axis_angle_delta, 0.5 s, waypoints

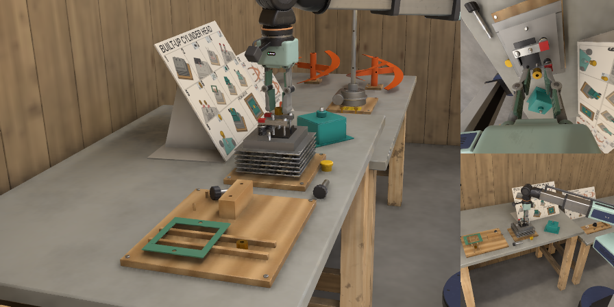R 564 549 130, 0 0 -100, 98 -20 0, 26. Base. Camera 205 1755 446, 35 -88 -32, -94 -35 -4

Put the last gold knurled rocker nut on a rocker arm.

position: 0.0 0.0 3.2
base: 0.0 0.0 0.0
